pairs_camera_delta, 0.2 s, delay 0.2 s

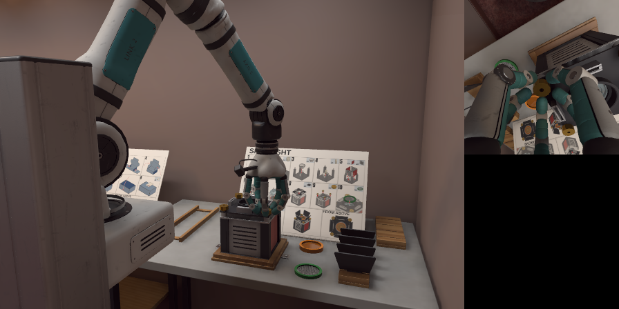R 91 142 951, 1 98 17, 20 -17 96, 32, tips 0 -24 146, 22 -7 147, 14 19 146, -14 20 147, -22 -7 147. Base. Camera 1262, -1 -99 -17

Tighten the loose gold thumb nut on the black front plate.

position x=+0 y=+1 z=+0 rotation rx=-1.0 ry=-47.6 rz=-8.5 grip=-1 thumb thumb_x=+0 thumb_y=+0 thumb_z=+0 index index_x=+0 index_y=+0 index_z=+0 middle middle_x=+0 middle_y=-1 middle_z=+0 ring ring_x=+0 ring_y=+0 ring_z=+0 little little_x=+0 little_y=+1 little_z=+0 | base forward=+0 left=+0 turn_left=+0.0
